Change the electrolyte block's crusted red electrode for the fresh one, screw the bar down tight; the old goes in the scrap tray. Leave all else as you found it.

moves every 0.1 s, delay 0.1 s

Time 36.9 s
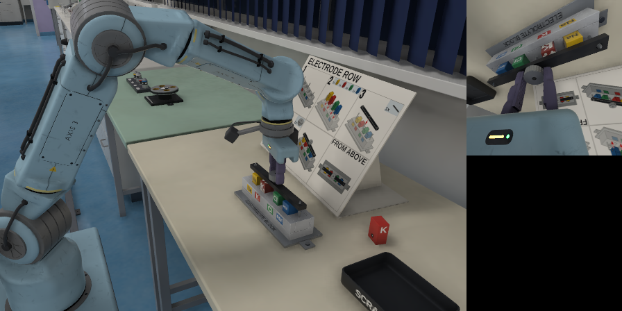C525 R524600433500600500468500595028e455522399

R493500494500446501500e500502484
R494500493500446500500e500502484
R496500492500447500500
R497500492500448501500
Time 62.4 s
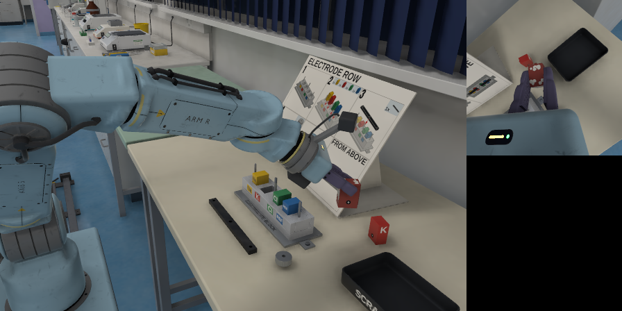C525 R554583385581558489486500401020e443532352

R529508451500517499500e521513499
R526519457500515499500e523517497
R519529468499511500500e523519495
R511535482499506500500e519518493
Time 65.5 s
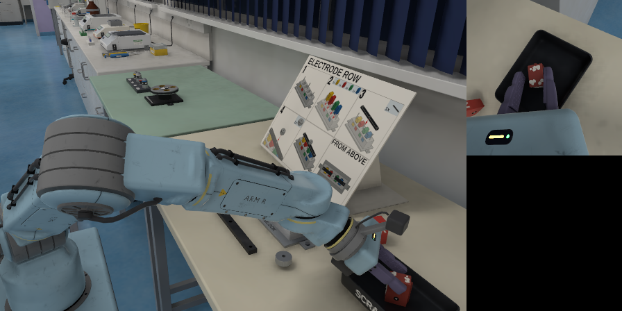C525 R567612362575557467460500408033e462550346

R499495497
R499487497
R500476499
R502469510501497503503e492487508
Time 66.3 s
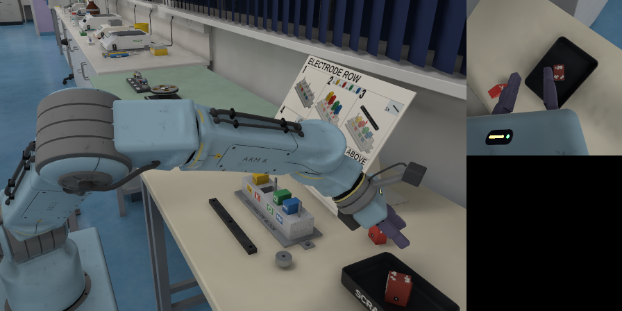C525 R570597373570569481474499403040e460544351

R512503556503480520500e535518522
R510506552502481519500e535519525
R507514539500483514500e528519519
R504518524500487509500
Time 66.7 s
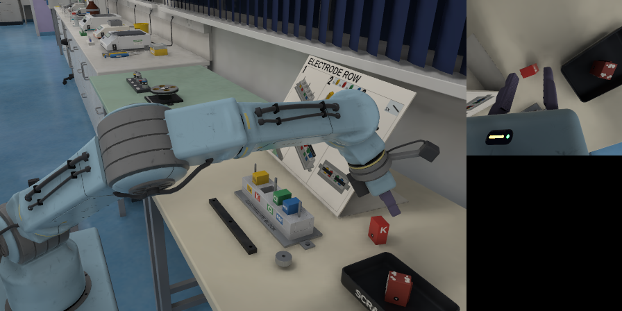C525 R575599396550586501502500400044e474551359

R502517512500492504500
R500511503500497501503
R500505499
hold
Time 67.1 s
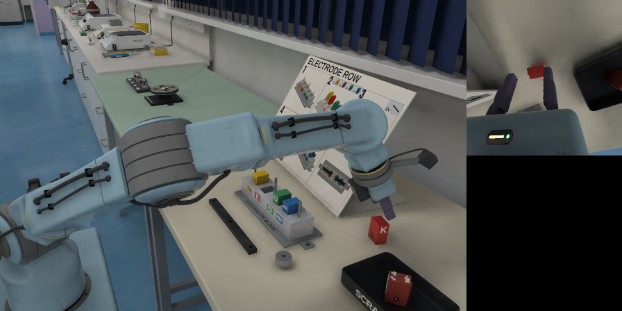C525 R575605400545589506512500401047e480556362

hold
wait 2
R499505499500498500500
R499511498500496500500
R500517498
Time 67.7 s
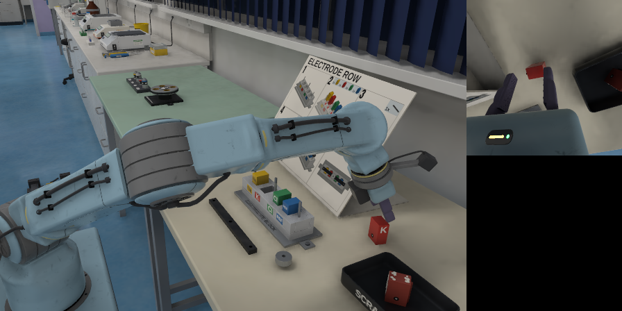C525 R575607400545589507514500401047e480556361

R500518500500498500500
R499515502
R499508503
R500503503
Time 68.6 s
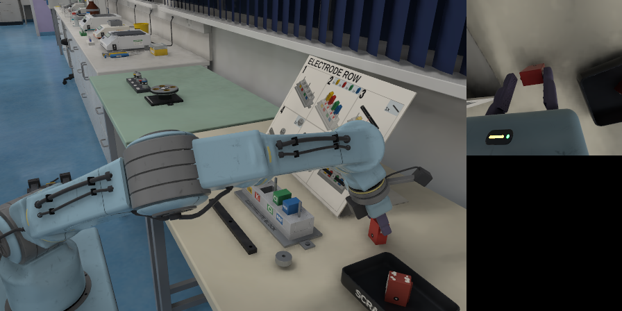C525 R575614401544589508516500401047e481559360

R500500500500500500460
R500500500500500500464
hold
hold
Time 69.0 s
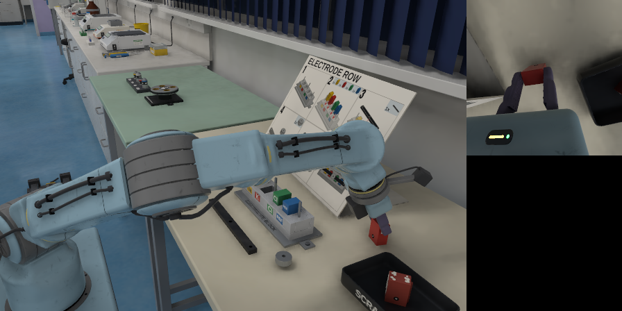C525 R575614401544589508516500401034e481559360

R500498500500501500500
R500493499500502500500
R500483499500504499500e497493503
R500473499500507500500e496488508
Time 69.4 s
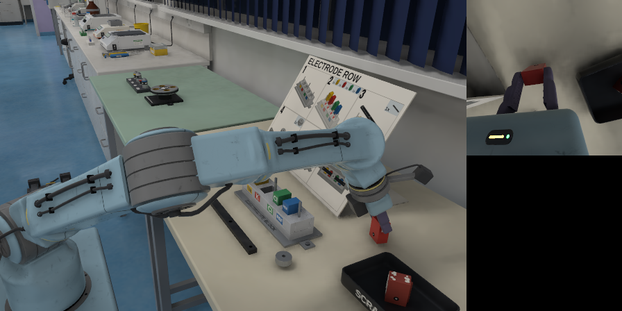C525 R575613401545589507515500401033e480559360

R498463500500511500500e494481514
R496456502499514500500e492476519
R487457507499518500500
R474465515500523500500
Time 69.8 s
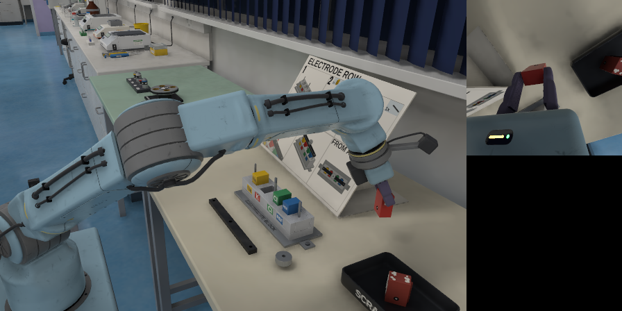C525 R574597400546589500500500400033e478551365

R462476521500527500500
R454488526500528500500
R452497527500527501500e479473523
R450499528500527501500e481477524
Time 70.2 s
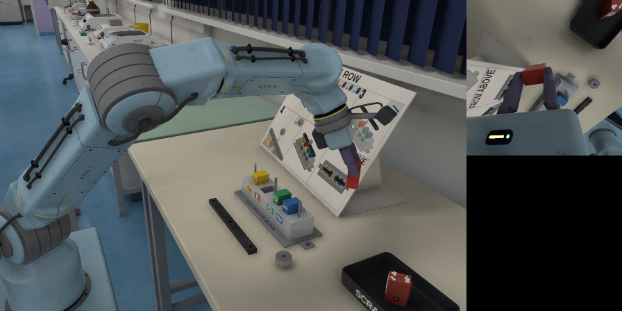C525 R560587409543589484463501407033e468536375

R450500529500527501500e482480526
R448500530500528500500e483482527
R450500529500527500500e486485526
R451500528500526501500e488487525
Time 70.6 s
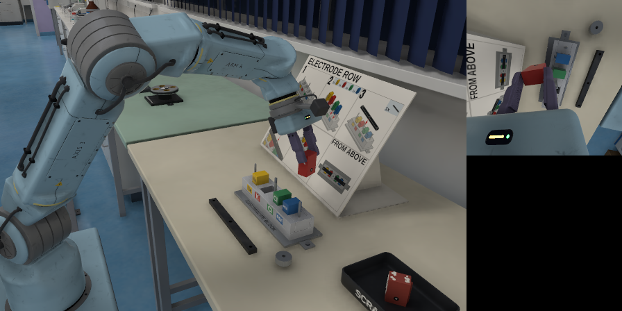C525 R535586424531589467426501433033e460527386

R458505525500523501500e493492520
R469513518500517500500e500499513
R483521510500509501500
R493525505500503501500
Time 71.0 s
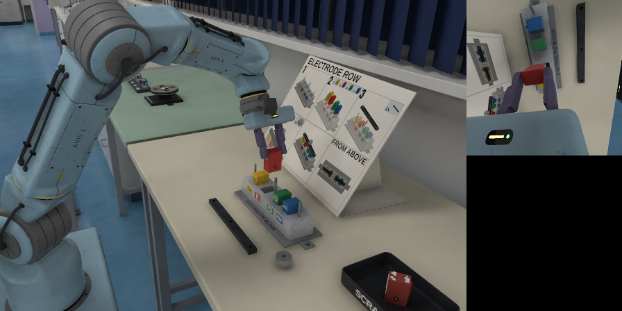C525 R520590433520589459410501457033e457524394

R499523501
R500518500
R500510500
hold
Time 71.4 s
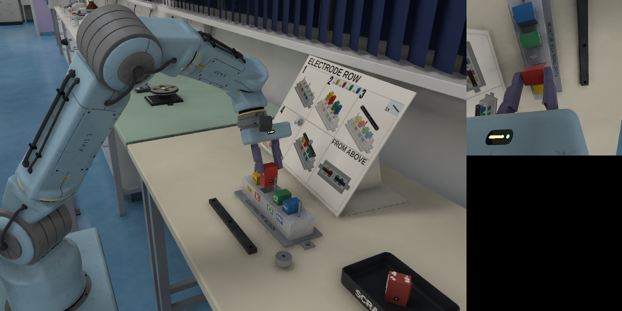C525 R519598433519589459409500459033e461526395

hold
hold
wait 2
R501503502
R502507503500501500500
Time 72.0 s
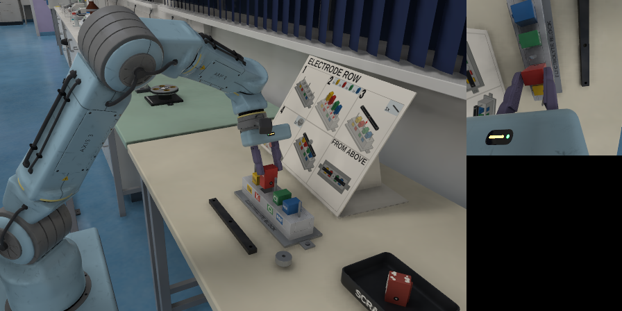C525 R519599434519589459409500458033e461526394

R501509502
R500508500
R500506500
R500506500
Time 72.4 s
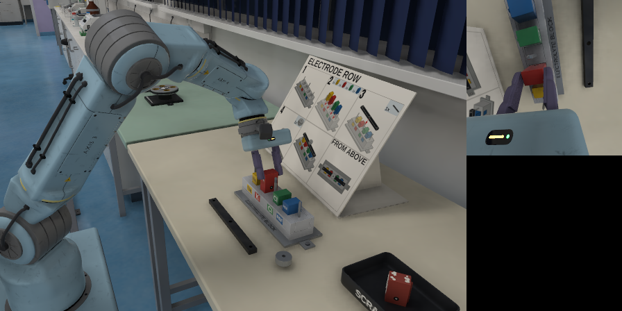C525 R519603434519589459409500459033e463528395

hold
hold
hold
R500503500
R500505500e505504498
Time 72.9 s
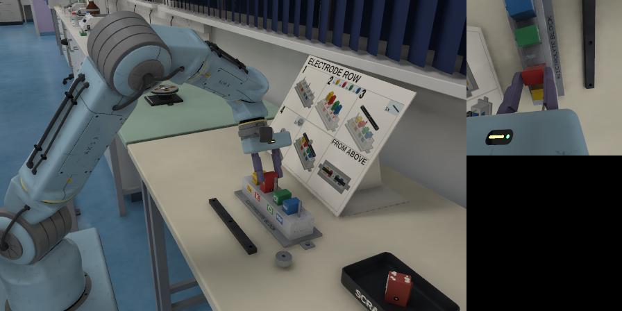C525 R519604434519589459409500459033e464528395

R500507500
R500508500
R500507500
R500506500
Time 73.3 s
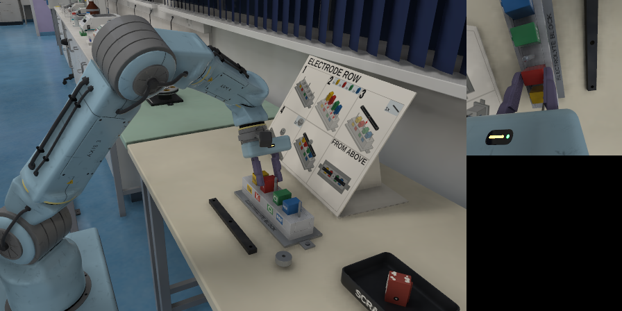C525 R519607434519589459409500459033e466530394

hold
hold
R500502500500500501510
R500502500500500501507
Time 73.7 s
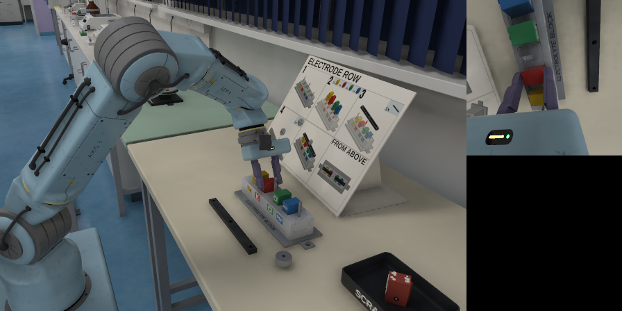C525 R519608434519589459409501459033e466530394

hold
hold
R500499500
R499496500
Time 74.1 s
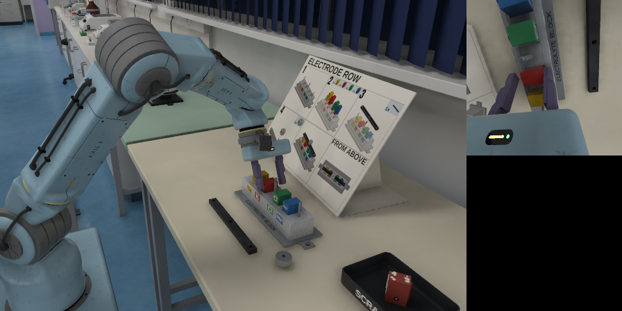C525 R519609434518589459409500459044e467531394

R498492499
R498483499
R499476499
R493474495504500501500e483488491
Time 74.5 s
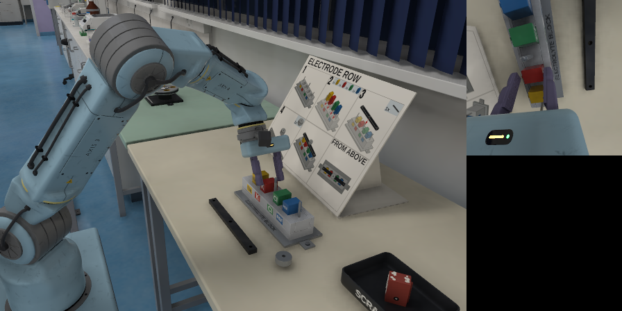C525 R519605434518589459409500459041e464529394

R487479488508500504495e479488480
R480489482512500506500e476490471
R476500481514500507493e475494465
R474504479515500507500e476497462
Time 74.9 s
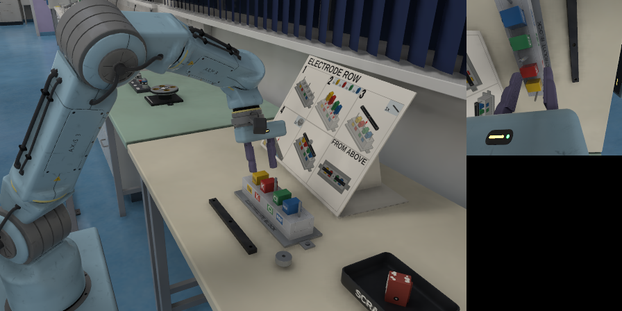C525 R515596431515593466409500459037e455523387

R474507479515500507497
R475514479515500508500
R478522481514501507500
R485528488510501505500
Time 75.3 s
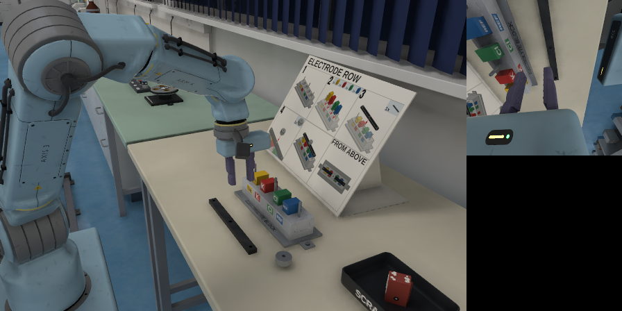C525 R502599421504599491409500459030e446523371

R492529495
R498523498501500501500
R499514499
R500507500
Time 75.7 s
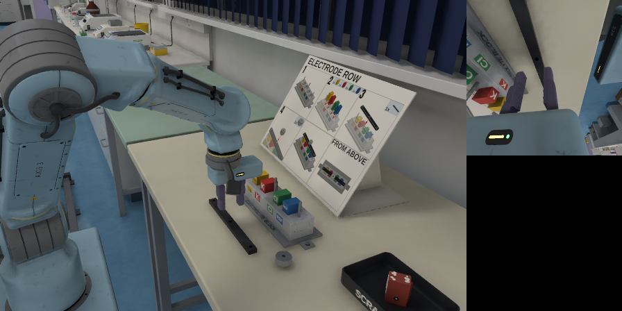C525 R498611417500600500409500459030e447528362

hold
hold
hold
hold
R500505500
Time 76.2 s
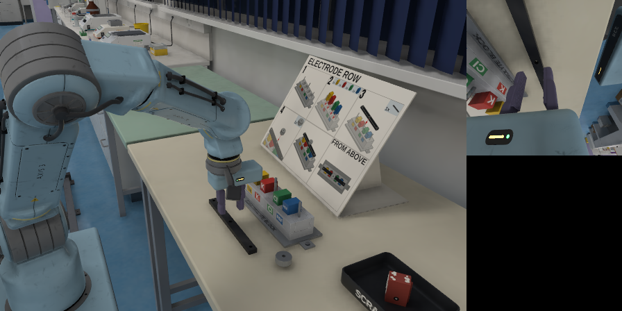C525 R498613417500600500409500459030e448528362

R501511500
R501516500e511508496
R501518500
R502514501
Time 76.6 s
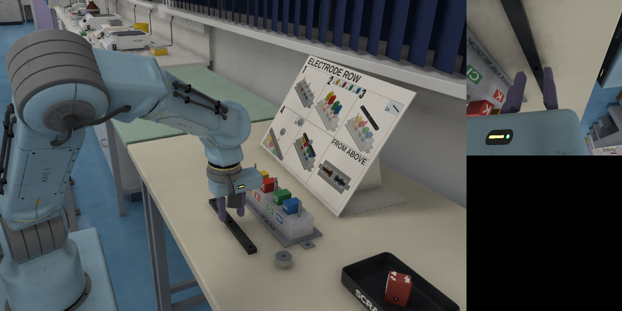C525 R498617418500600500409500459030e451530362

R503508502
hold
hold
hold
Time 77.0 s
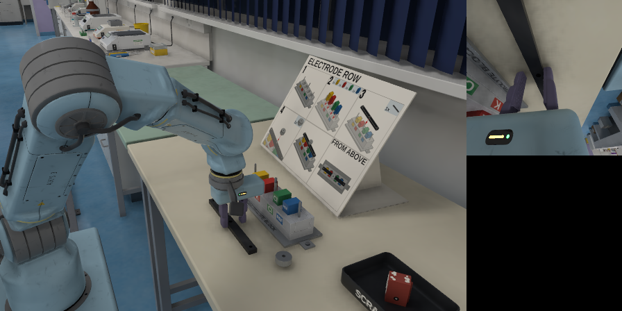C525 R499621418500600500409500459030e454532362

R500500500500500500470
hold
hold
hold
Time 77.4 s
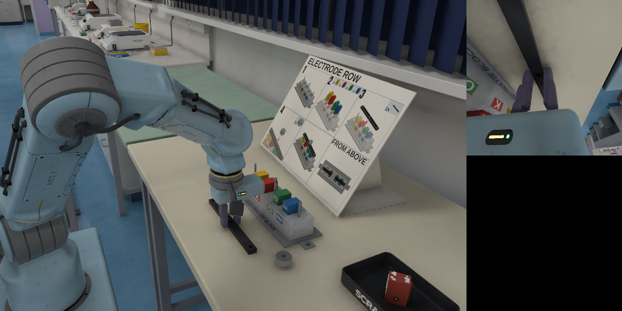C525 R499621418500600500409500459018e454532362

hold
hold
R500499500
R500495500
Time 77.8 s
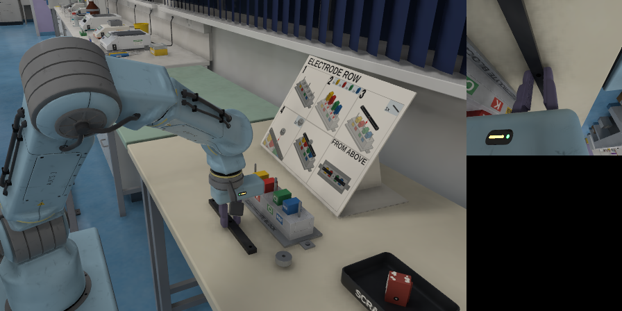C525 R499621418500600500409500459017e454532362

R500489500
R500479500
R500469500
R500460500
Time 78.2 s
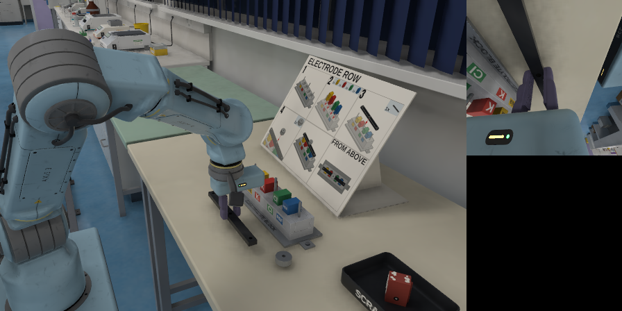C525 R499614418500600500409500459017e451530362

R503456501e482489504
R514459507
R526467513
R537481518
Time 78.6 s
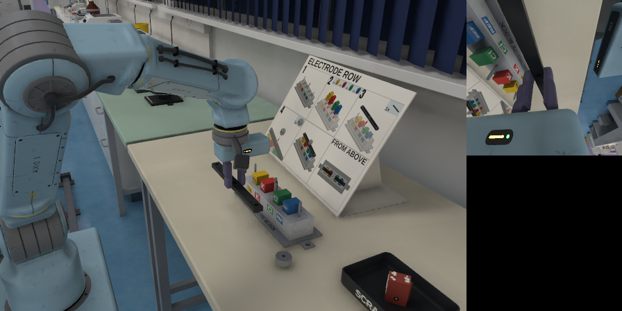C525 R503596420500600500409500459017e445526365

R542493520
R540502519
R532505515e531516512
R519508508
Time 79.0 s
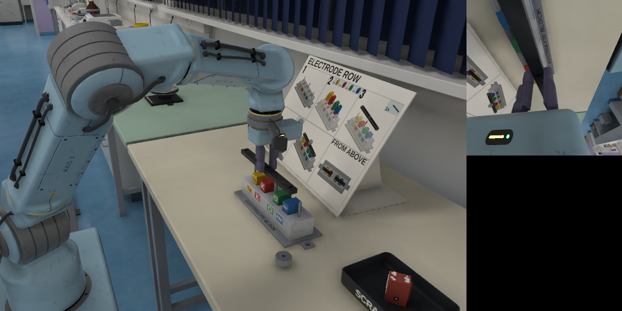C525 R519594427499600500409499459017e458530373

R508510504
R501506501
hold
hold
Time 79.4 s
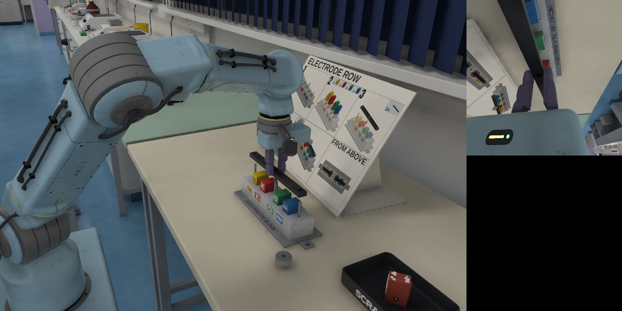C525 R523597429500600500409500459017e464533375

hold
hold
R501503500
R501506500
R501508500
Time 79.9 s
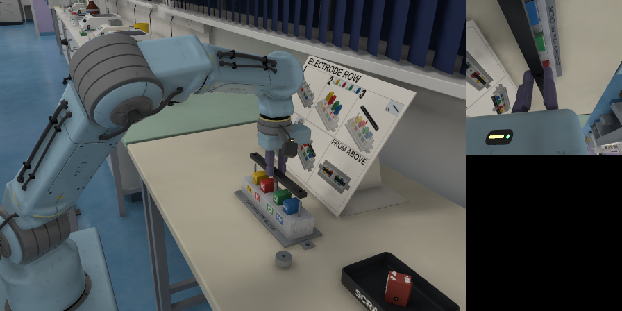C525 R523597429500600500409500459017e464533374

R500507500
R500507500
R500505500
R500503500
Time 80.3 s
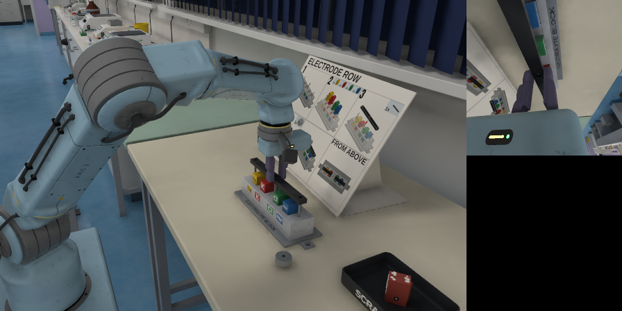C525 R523601429500600499409500459017e465534374

hold
hold
hold
R500503500
R500506500
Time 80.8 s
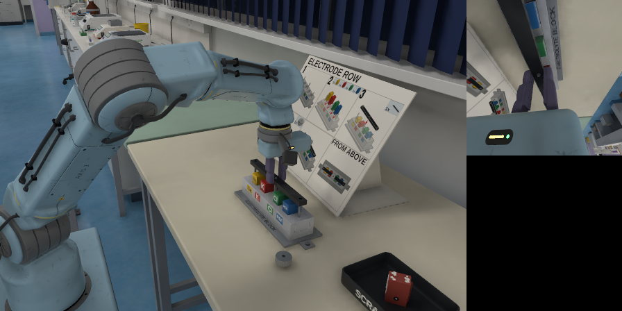C525 R523601429500600500409500459017e466535374

R500507500
R500506500
R500504500
hold
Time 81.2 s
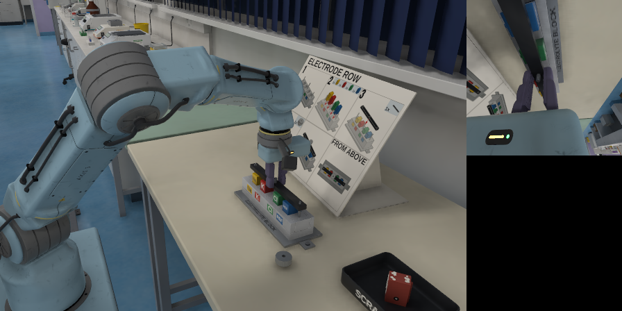C525 R523604429500600500409500459017e466536374

hold
R500501500500500500511
hold
R500501500
hold
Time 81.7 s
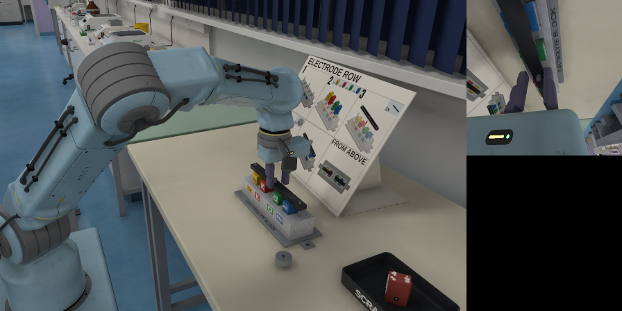C525 R523604429500600500409500459028e467536374

R499498500
R497494499
R497486498
R499477496
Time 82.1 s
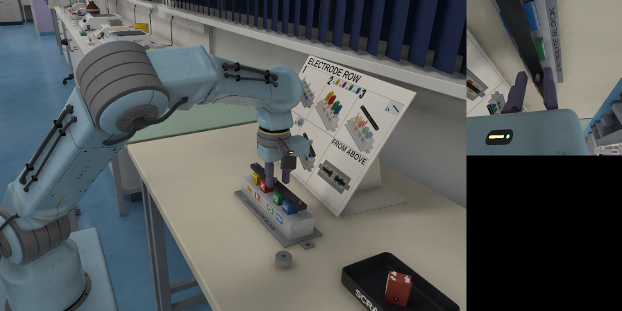C525 R523604429500600500409500459028e466535374

R499476485500503500504e486492494
R498485467500507500500
R498494452500509500505
R498498448500509500500
